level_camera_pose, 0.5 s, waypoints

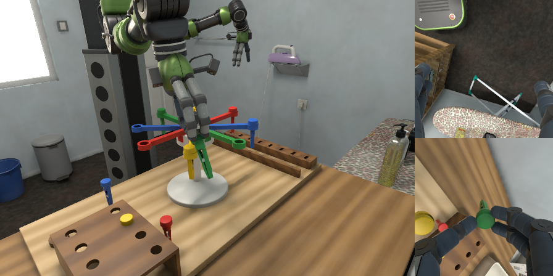R -26 177 421, 29 78 -56, 24 -62 -74, 17, tips 0 -17 144, 12 17 146, -12 17 146. L 169 189 1354, 0 100 0, 51 0 86, 126, tips 0 75 145, 12 -74 147, -12 -74 147. Base. Camera 449, -1 41 91, 100 3 0
R493544355529578444524438426017t500500500i500500500m500500500 L542547589500600500551500586126t500500500i500500500m500500500 B500500500

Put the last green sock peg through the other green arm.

R505535368532585459595469510002t500505499i500497499m500496498
